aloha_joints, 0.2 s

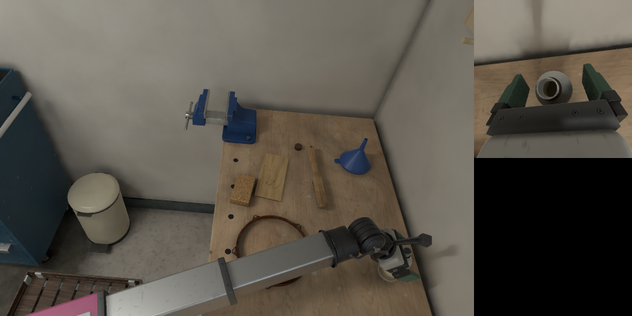R joints 70 100 256 225 -17 -50 -159, 286 -1093 974, 4 -78 -62, -100 -5 0, 94. Camera -159 -616 1822, 67 0 -75, 6 -100 6
[1.228, 1.738, 0.256, 0.225, -0.297, -0.876, -2.768, 1.00]

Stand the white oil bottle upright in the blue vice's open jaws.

[1.227, 1.738, 0.256, 0.225, -0.297, -0.877, -2.768, 0.57]
